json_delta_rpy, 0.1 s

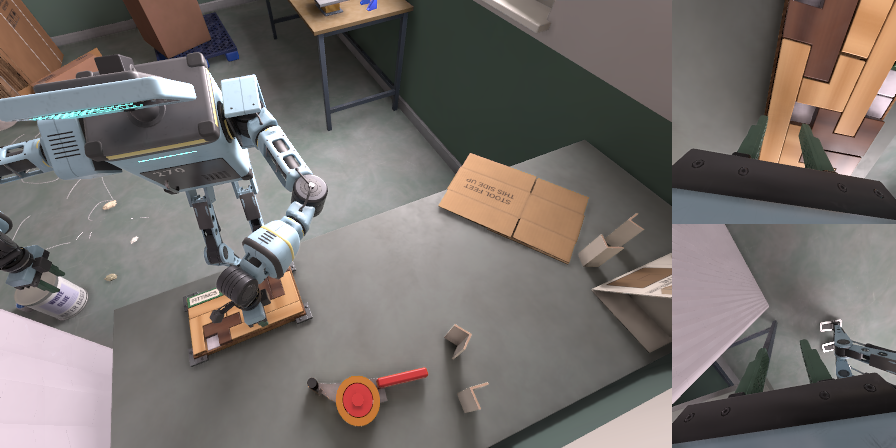R 373 -422 902, 0 -1 -100, -100 0 0, 44. L 600 181 863, 0 0 -100, -99 -17 0, 44. Base. Camera 939 385 1731, -56 6 -82, 20 98 -6

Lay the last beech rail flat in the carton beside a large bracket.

{"left": {"position": {"x": -12.0, "y": 14.8, "z": 14.8}, "grip": 0.77}}
